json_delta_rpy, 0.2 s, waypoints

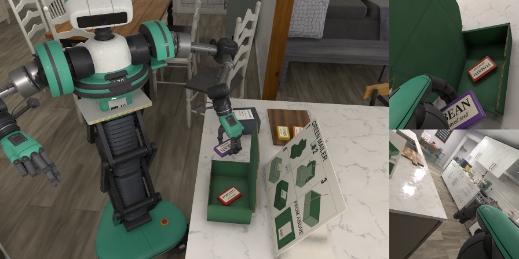R 461 -338 332, 32 12 -94, 88 32 34, 96, tips 15 -12 123, 23 106 124, 6 106 125, -10 40 67, -21 39 60. L 433 281 133, -12 -2 -99, -98 -15 12, 47, tips 15 -14 124, 23 -76 126, 6 -76 125, -10 -43 56, -22 -42 51. Base. Camera 1184 -307 961, -68 40 -62, 51 86 0

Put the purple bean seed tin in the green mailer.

{"right": {"position": {"x": 0.0, "y": -0.5, "z": -0.2}, "rotation": {"roll": 0.1, "pitch": 0.0, "yaw": 0.0}, "thumb": {"thumb_x": -0.2, "thumb_y": 0.3, "thumb_z": 0.1}, "index": {"index_x": -0.6, "index_y": 0.1, "index_z": -0.1}, "middle": {"middle_x": -0.4, "middle_y": 0.0, "middle_z": 0.0}, "ring": {"ring_x": -0.1, "ring_y": 0.1, "ring_z": -0.4}, "little": {"little_x": -0.3, "little_y": -0.2, "little_z": 0.5}}, "left": {"position": {"x": 56.6, "y": -33.7, "z": -9.4}, "rotation": {"roll": 0.3, "pitch": -3.6, "yaw": 0.0}, "grip": 0.33, "thumb": {"thumb_x": 1.2, "thumb_y": -18.7, "thumb_z": -3.0}, "index": {"index_x": -0.9, "index_y": 9.6, "index_z": -1.3}, "middle": {"middle_x": 0.1, "middle_y": 8.7, "middle_z": -2.0}, "ring": {"ring_x": -0.1, "ring_y": -0.3, "ring_z": -0.2}, "little": {"little_x": 0.7, "little_y": 0.9, "little_z": 0.8}}, "base": {"forward": 0.0, "left": -0.1, "turn_left": 0.0}}
